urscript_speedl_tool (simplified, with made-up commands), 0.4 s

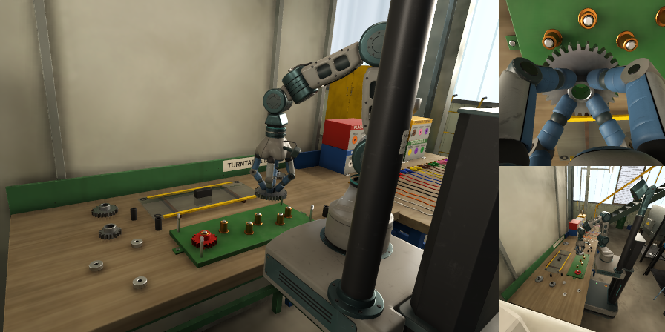R 87 335 882, 0 100 1, -98 0 21, 23, tips 0 -22 155, 21 0 155, 0 20 155, -22 0 155. Base. Camera 443, 2 30 96, 100 -6 0

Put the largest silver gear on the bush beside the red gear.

speedl(in_tool([0.200, 0.144, 0.000, -0.02, 0.00, 0.01]), a=5)
rq_move(243)
set_thumb([0.000, 0.000, 0.000])
set_index([0.000, 0.000, 0.000])
set_middle([0.000, 0.000, 0.000])
set_ring([0.000, 0.000, 0.000])
set_base([0.000, 0.000, 0.000])
